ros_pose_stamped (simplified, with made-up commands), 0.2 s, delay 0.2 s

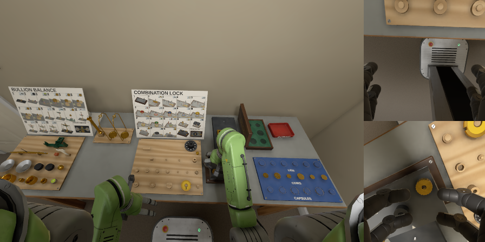R 372 -159 99, 0 0 -100, 41 91 0, 32, tips 19 -24 130, 18 24 131, -18 24 131, -18 -24 131. L 188 187 121, 0 0 -100, 0 -100 0, 126, tips 18 74 147, 18 -74 147, -18 -74 147, -18 74 147. Base. Camera 105 2 803, 61 1 -79, 2 -100 0
right_pose: {position: {x: 0.3715, y: -0.1593, z: 0.0987}, orientation: {x: 0.211, y: 0.978, z: 0.002, w: 0.002}}
right_gripper: {position: 0.0323}
right_thumb: {thumb_x: 0.0187, thumb_y: -0.0243, thumb_z: 0.1303}
right_index: {index_x: 0.0184, index_y: 0.0240, index_z: 0.1308}
right_middle: {middle_x: -0.0184, middle_y: 0.0236, middle_z: 0.1306}
right_ring: {ring_x: -0.0184, ring_y: -0.0240, ring_z: 0.1305}
left_pose: {position: {x: 0.1882, y: 0.1872, z: 0.1205}, orientation: {x: -1.000, y: 0.000, z: 0.001, w: 0.000}}
left_gripper: {position: 0.1261}
left_thumb: {thumb_x: 0.0184, thumb_y: 0.0740, thumb_z: 0.1466}
left_index: {index_x: 0.0184, index_y: -0.0741, index_z: 0.1465}
left_middle: {middle_x: -0.0184, middle_y: -0.0741, middle_z: 0.1465}
left_ring: {ring_x: -0.0184, ring_y: 0.0741, ring_z: 0.1465}
base: {forward: 0.0000, left: 0.0000, turn_left: 0.000}

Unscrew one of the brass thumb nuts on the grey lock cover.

right_pose: {position: {x: 0.3591, y: -0.1697, z: 0.0712}, orientation: {x: 0.638, y: 0.770, z: 0.001, w: 0.000}}
right_gripper: {position: 0.0228}
right_thumb: {thumb_x: 0.0187, thumb_y: -0.0193, thumb_z: 0.1303}
right_index: {index_x: 0.0184, index_y: 0.0190, index_z: 0.1308}
right_middle: {middle_x: -0.0184, middle_y: 0.0186, middle_z: 0.1306}
right_ring: {ring_x: -0.0184, ring_y: -0.0191, ring_z: 0.1305}
left_pose: {position: {x: 0.1881, y: 0.1873, z: 0.1205}, orientation: {x: -1.000, y: 0.000, z: 0.001, w: 0.000}}
base: {forward: -0.0002, left: -0.0001, turn_left: 0.000}
